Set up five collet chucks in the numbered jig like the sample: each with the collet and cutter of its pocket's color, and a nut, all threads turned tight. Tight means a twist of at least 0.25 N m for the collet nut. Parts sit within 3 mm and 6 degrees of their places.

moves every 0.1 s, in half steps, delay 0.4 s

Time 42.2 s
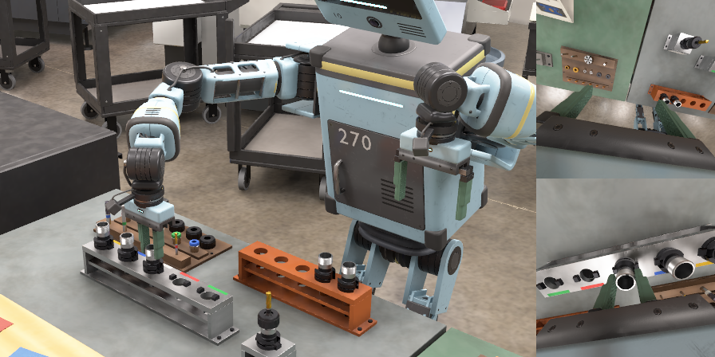C523 R435721660501600501425500566032e448648733 L568655581500600499425500566110e638626603

hold
R505498509
R517496521
R539490533500500500503
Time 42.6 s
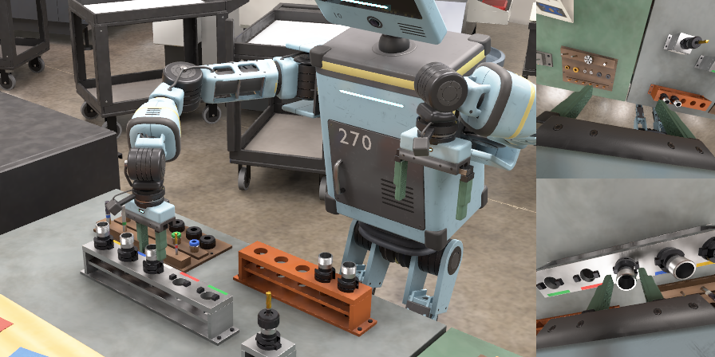C523 R435721660501600501425500566045e448648733 L568655580500600500425500566110e638625603

R564486540
R584484529e493476529
R600486509e502478502
R607486490e508482479
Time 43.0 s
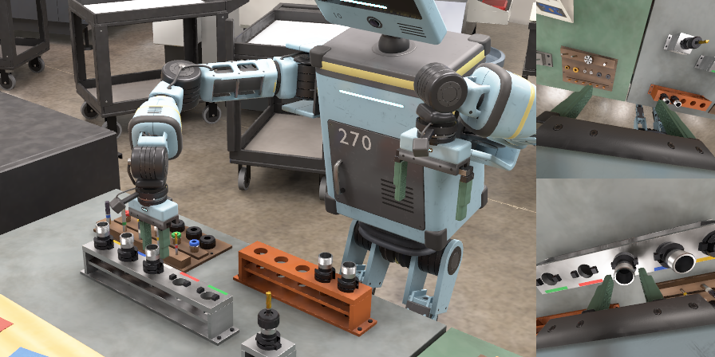C523 R438721663501600501425500566045e447648735 L568655580500600500425500566110e638626603

R607486478e512486464
R608490476500500500500e516488454
R606488476e521488451
R606488476e526490446
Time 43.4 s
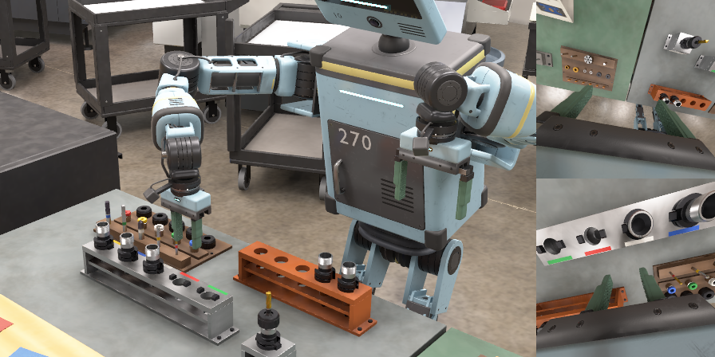C523 R457718667501600501425500566048e445644741 L568655581500600499425500566110e638626603

R606488476e529490440
R608490474498500498500e533490437
R606488474
R606484474
